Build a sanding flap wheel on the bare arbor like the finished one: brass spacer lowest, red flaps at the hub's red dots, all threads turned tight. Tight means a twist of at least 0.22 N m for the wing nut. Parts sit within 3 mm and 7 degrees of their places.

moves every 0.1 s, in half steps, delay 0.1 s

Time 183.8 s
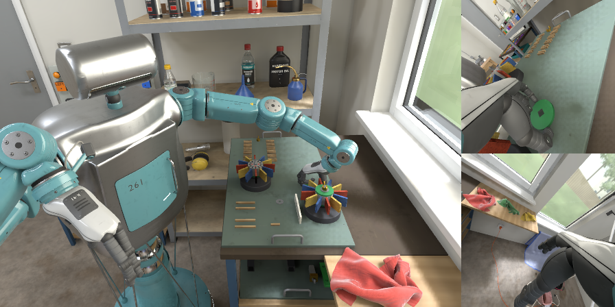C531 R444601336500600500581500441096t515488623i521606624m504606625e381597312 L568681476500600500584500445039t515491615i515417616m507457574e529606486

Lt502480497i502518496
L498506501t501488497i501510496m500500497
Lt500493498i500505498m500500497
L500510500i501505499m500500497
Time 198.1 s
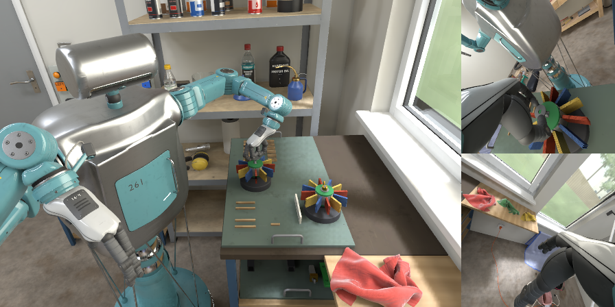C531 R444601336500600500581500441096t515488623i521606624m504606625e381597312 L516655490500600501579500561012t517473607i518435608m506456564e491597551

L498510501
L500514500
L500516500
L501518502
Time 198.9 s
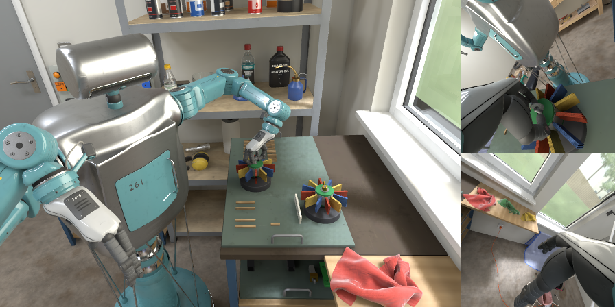C531 R444601336500600500581500441096t515488623i521606624m504606625e380597312 L516660490500600501580499561008t517470606i518439606m506456564e491597551

L500500500t500498499
Lt500499501i500500502m500501510
Lt500497502i499498502
Lt500496501
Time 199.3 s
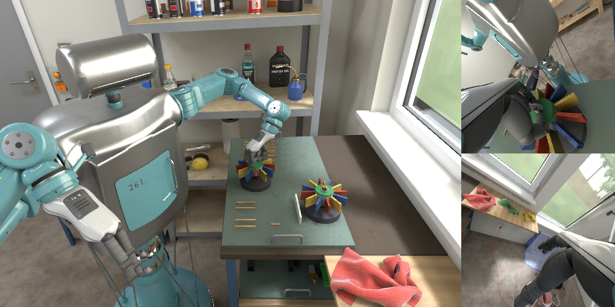C531 R444601336500600500581500441096t515488623i521606624m504606625e381597312 L516660490500600501580499561005t517468606i518440608m507457569e491596551

L500500500t500496500
Lt501500500i500499500
Lt500509501i499493499
Lt499512499i498487499
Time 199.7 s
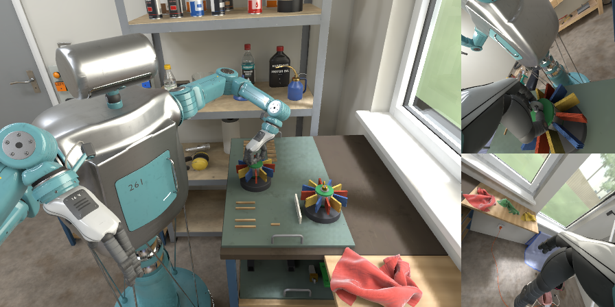C531 R444601336500600500581500441096t515488623i521606624m504606625e381597312 L516660490500600501580499561003t518465606i518437608m507457574e491596551

Lt499511500i499490499
Lt499507500i499496500
hold
Li500501500
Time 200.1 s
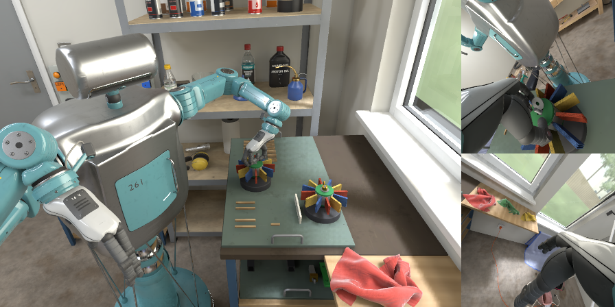C531 R444601336500600500581500441096t515488623i521606624m504606625e381597312 L516660490500600501580499561021t517478606i516427607m506457574e491596551

L500490500i500501500
L500478500
L500464500
L500452500
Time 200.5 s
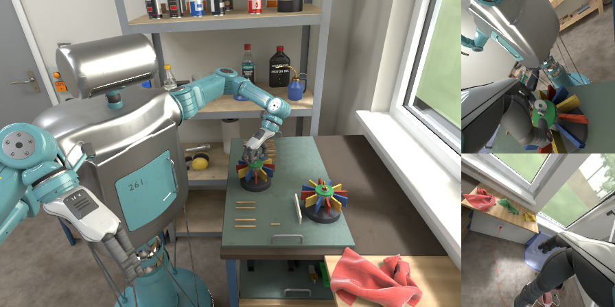C531 R444601336500600500581500441096t515488623i521606624m504606625e381597312 L516657490500600501579499561022t516479607i517428607m506457574e490596551

L498456501
L498468501498500501500
L500480500
hold
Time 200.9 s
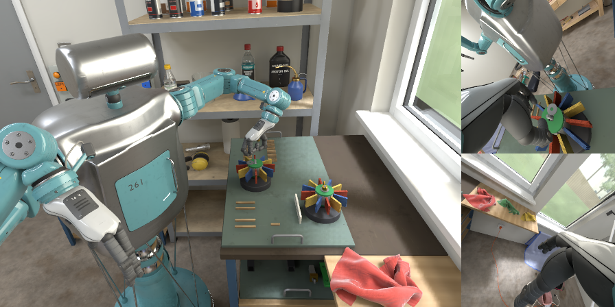C531 R444601336500600500581500441096t515488623i521606624m504606625e381597312 L516648490500600500579500561022t516479607i517428607m506457574e489596552

L502498499
hold
L500500500
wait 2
L498502501500490500500t500499500
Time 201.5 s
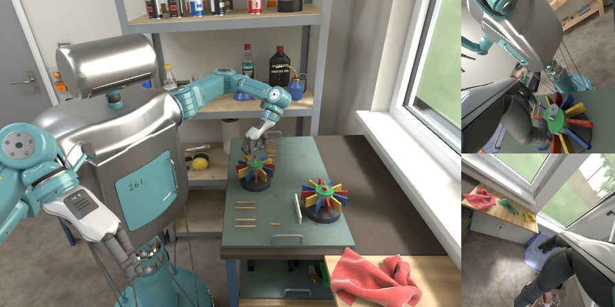C531 R444601336500600500581500441096t515488623i521606624m504606625e381597312 L516648490500600500580500561022t516479607i517428607m506457574e489596552

L496504501500476500500t500497499i500503499m500500498
L491506501500462500500t500498500i500502500m499500500e462512519
L489508502500452500500t500498500m500500499e449516521
L489512502500440500500t500500501m500500501e433516522
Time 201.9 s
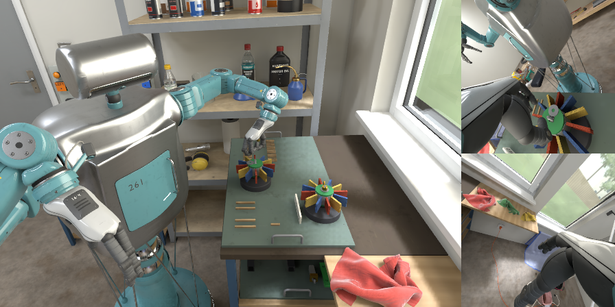C531 R444601336500600500581500441096t515488623i521606624m504606625e381597312 L515648490500600500569500573019t517477606i517430607m506457573e484597554

L488514501500432500500e424514520
L488512501500438500500t500501500
L491508501499448498500
L494506502499462498500
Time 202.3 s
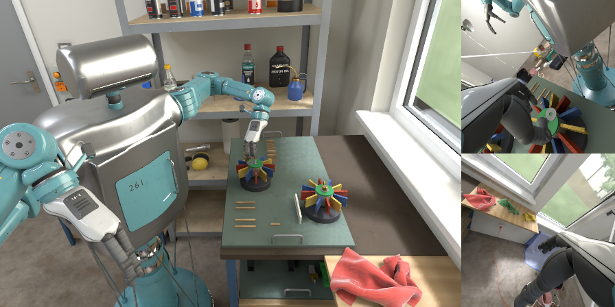C531 R444601336500600500581500441096t515488623i521606624m504606625e381597312 L512651491500600500529500596019t516477607i517430607m506457574e470600559

L494504502500474500500
hold
L500502500500496500500
L500502500
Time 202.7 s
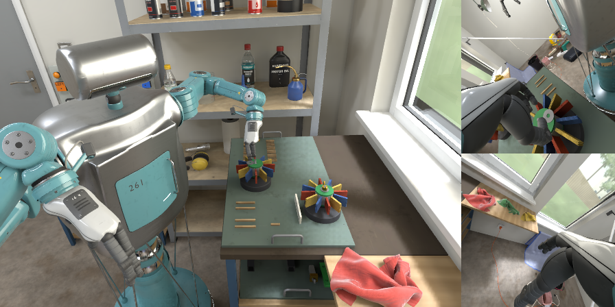C531 R444601336500600500581500441096t515488623i521606624m504606625e381597312 L511652491500600500509500600019t516477607i517430607m506457574e463599560

hold
hold
hold
L500516500e502508499
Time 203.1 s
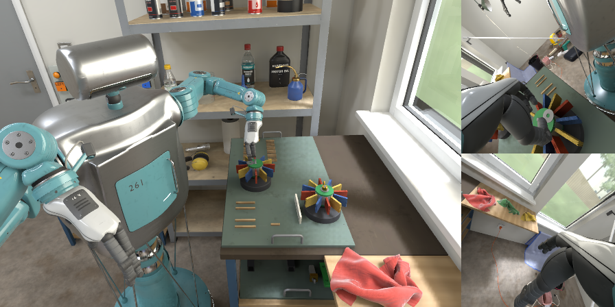C531 R444601336500600500581500441096t515488623i521606624m504606625e381597312 L511652491500600500508500600019t516477607i517430607m506457574e462599560

L498532501e502508499
L498536501e500504500
L500530500
L500522500
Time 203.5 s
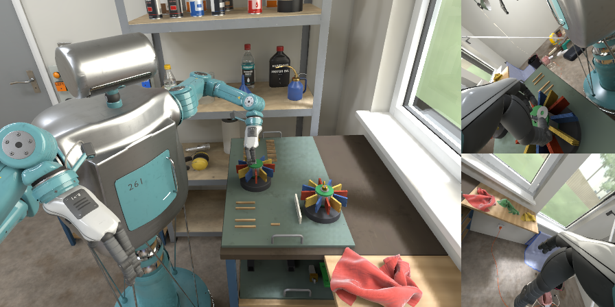C531 R444601336500600500581500441096t515488623i521606624m504606625e380597312 L511658491500600500508500600019t516477607i517430607m506457574e463600560

L500512500498498501500
hold
L500502500500500500500
Lt501497500i500502501
Lt501495500i500504501
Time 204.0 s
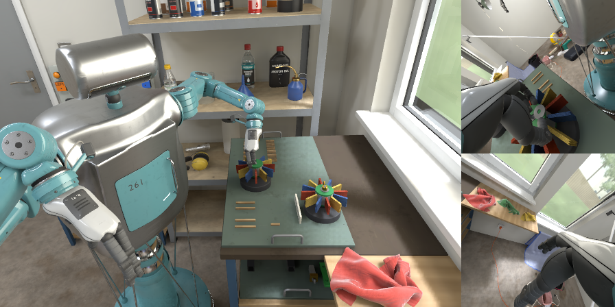C531 R444601336500600500581500441096t515488623i521606624m504606625e381597312 L511660491500600500508500600019t516477606i517430607m506457574e463601560

Li501504500
Li501505500
Lt500498500i500505500
Lt500501500i499500500
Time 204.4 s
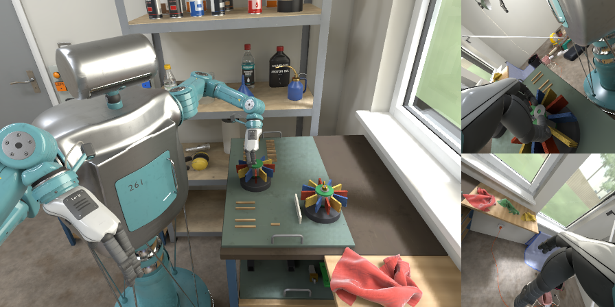C531 R444601336500600500581500441096t515488623i521606624m504606625e381597312 L511660491500600500508500600012t517473606i518434607m506457574e463601560

Lt500500499i500501499m500500499
Lt500499499i500502499m500500497
hold
L500496500t500498500i500504500m500500497
